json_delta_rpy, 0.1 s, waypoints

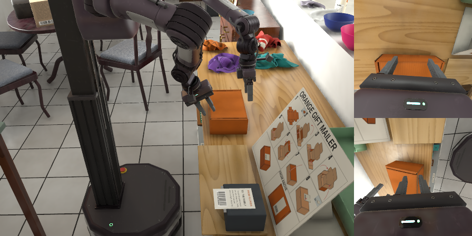R 388 -118 866, 45 12 -89, -89 -2 -45, 30. L 567 9 856, 9 -15 -98, -4 -99 15, 81. Base. Camera 309 -1169 1560, -3 82 -57, 100 1 -4

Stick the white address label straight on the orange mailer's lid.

{"right": {"position": {"x": -9.1, "y": -70.1, "z": 0.0}, "rotation": {"roll": 0.8, "pitch": -8.4, "yaw": 0.0}}, "left": {"position": {"x": -3.7, "y": -22.0, "z": 16.0}, "rotation": {"roll": 6.5, "pitch": -3.4, "yaw": 0.0}, "grip": 0.25}, "base": {"forward": 0.1, "left": 0.7, "turn_left": 0.0}}
